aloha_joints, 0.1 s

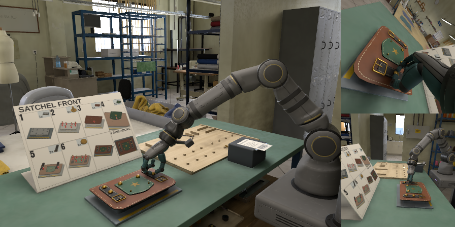R joints -21 33 18 93 34 25 -64, 450 367 42, 2 7 -100, 34 94 7, 4, tips 15 26 90, 15 49 92, 6 38 54. Torso joints 505. Base. Camera -171 876 450, 70 -67 -24, -69 -72 -1
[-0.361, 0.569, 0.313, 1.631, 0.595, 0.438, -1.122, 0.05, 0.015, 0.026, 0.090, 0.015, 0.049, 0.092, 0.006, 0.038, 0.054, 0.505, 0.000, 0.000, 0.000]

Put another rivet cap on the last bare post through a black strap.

[-0.361, 0.569, 0.314, 1.631, 0.595, 0.438, -1.123, 0.01, 0.015, 0.030, 0.089, 0.016, 0.044, 0.090, 0.006, 0.038, 0.054, 0.505, 0.000, 0.000, 0.000]
